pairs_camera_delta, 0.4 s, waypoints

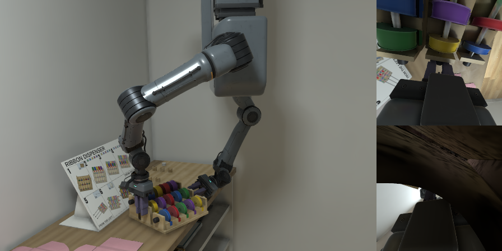R 15 290 1648, -70 16 -69, 60 65 -46, 23. L -180 330 1457, 2 98 20, 71 13 -69, 19. Base. Camera 677, -3 -98 -20

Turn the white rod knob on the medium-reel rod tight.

R: position x=+0 y=-1 z=+0 rotation rx=-30.4 ry=+6.9 rz=-30.1 grip=-8 | L: position x=+0 y=+1 z=+0 rotation rx=+0.1 ry=+0.0 rz=+0.0 grip=-19 | base forward=+0 left=+0 turn_left=+0.0
